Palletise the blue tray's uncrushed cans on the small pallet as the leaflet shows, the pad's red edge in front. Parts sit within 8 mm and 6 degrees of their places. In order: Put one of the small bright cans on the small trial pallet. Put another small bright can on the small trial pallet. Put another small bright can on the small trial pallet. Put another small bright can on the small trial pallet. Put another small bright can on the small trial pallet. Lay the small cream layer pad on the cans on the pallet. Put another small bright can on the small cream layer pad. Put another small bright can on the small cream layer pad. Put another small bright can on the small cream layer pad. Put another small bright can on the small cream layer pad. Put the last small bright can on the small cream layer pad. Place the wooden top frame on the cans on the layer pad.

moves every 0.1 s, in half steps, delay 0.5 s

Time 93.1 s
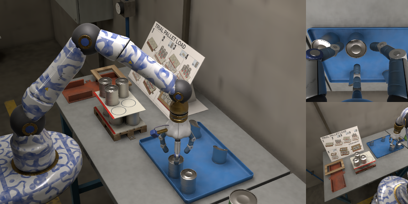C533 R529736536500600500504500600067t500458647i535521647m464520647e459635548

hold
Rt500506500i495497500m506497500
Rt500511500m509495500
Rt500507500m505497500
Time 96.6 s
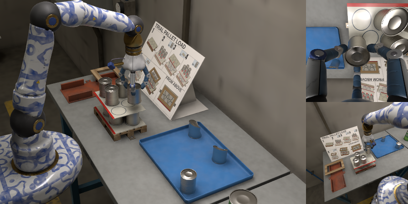C533 R487709606501600500504500600049t500468646i529517646m472517646e426622559

hold
hold
R499500498t500509497i490494497m511493496
Rt500500499i500499500m501500500
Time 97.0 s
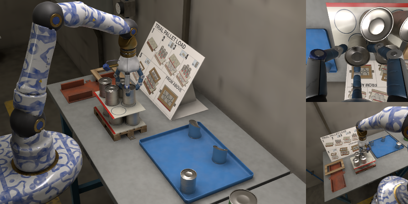C533 R484717611500600500504500600049t500468646i529517646m472517646e427623562

R500500500t500499500i501500500m500501500
Rt500499500i502500500m499501500
Rt500498500i502501500m499501500
Rt500498500i502501500m498501500
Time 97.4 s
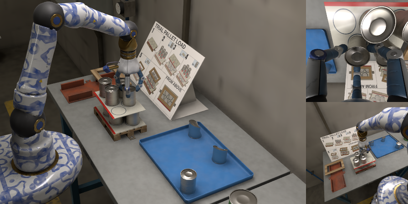C533 R484717611500600500504500600049t500468646i528517646m472516646e427623562

Rt500495500i504502500m496502500
hold
Ri503502500
hold
R500486500
R502460499
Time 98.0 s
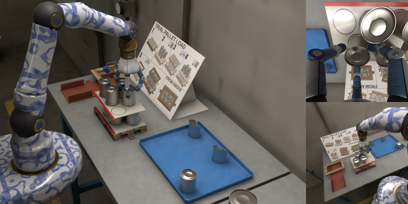C533 R484717611500600500504500600057t500464646i532518646m468518647e427623562

R506448488i499500500
R515454472
R528472450
R542490428
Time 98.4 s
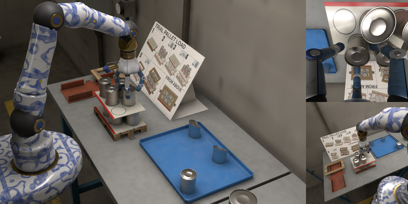C533 R484716611500600500504500600063t500461646i535520646m466520647e427623562

R550506415
R552516408
R554518407e517502493
R554518407
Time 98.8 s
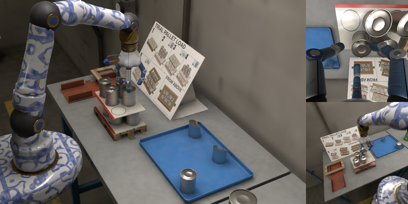C533 R487707605500600500504500600063t500461646i534520646m466520647e425621557

R554518407
R553520406
R554518407500500500500
R556518406
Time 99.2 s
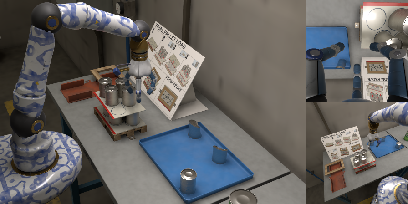C533 R498710586500600501504499600063t500461646i534520646m466520647e428621554

R556520406
R553520406
R553520406
R554518407
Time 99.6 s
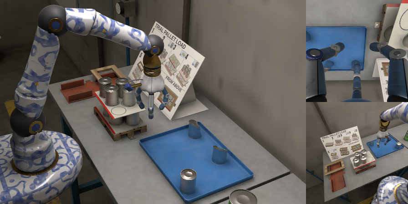C533 R510714567500600501504500600063t500461646i534520646m466520647e435623552

R554520407
R554524407
R550532412e558538478
R548544419e557542476
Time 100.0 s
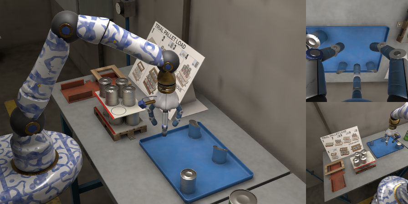C533 R521718546499600500504500600063t500461646i534520646m466520647e446627549

R538552436e548540478
R522554459e534532486
R510542483
R504520495
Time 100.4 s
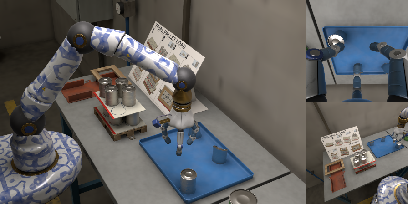C533 R533723527499600500504500600063t500461646i534520646m466520647e458634544

hold
hold
hold
hold
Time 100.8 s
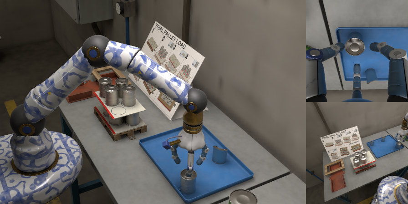C533 R538734517499600500504500600063t500461646i534520646m466520647e466641540

R499516498t500497500i502501500m498501500
R499532496
R500538497
R500534500
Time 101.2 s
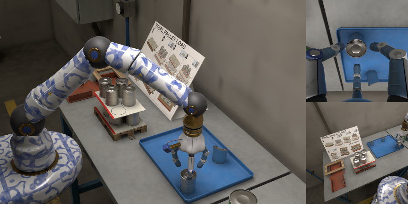C533 R538734517500600500504500600063t500461646i534520646m466520647e467641540

R498520501
hold
hold
hold
